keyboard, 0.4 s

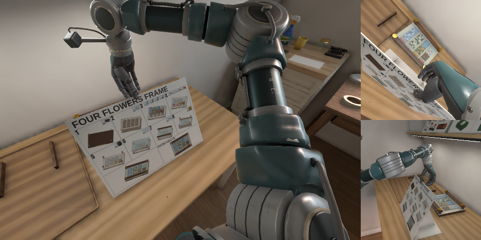R -163 291 391, 36 86 -35, -61 50 61, 33, tips 15 23 124, 21 71 125, 4 71 125, -13 71 121, -27 73 109. Base. Head -38 46. Camera 556, 0 72 69, 100 0 0

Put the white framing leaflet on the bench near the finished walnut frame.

> a9 r22 w9 z3
